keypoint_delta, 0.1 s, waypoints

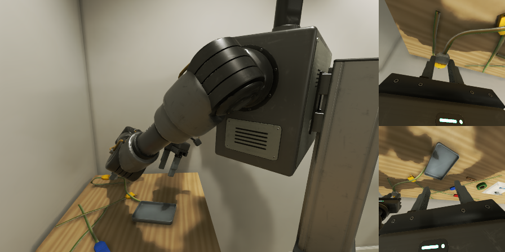R -78 324 637, -33 92 -23, 59 0 -81, 60. L -343 435 791, -59 81 -6, 15 3 -99, 31. Base. Camera 500, 0 24 97, 100 -2 0

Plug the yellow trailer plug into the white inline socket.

R499500500499500500500500501 L500535534514504503516507441 B500500500
